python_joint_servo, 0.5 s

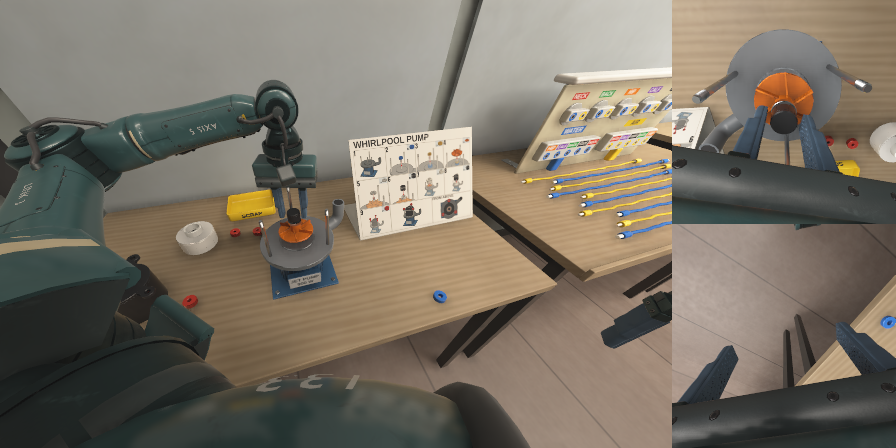R joints -27 133 25 119 -60 65 -138, 383 -279 206, 0 0 -100, 0 100 0, 110. L joints 96 68 -84 115 -83 100 -105, 395 305 208, 0 0 -100, -47 88 0, 37. Torso joints 332. Base. Head 29 41. Camera 103 40 507, 66 36 -66, 48 -88 0
right.servo_j([-0.479, 2.315, 0.434, 2.081, -1.046, 1.138, -2.408])
right.gripper.move(0.110)
left.servo_j([1.676, 1.191, -1.463, 2.011, -1.446, 1.745, -1.824])
left.gripper.move(0.037)
torso.move(0.332)
base.move(0.000, 0.000, 0.000)
head.move(0.498, 0.720)

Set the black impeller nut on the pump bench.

left.servo_j([1.659, 1.191, -1.442, 2.013, -1.452, 1.750, -2.090])
left.gripper.move(0.014)
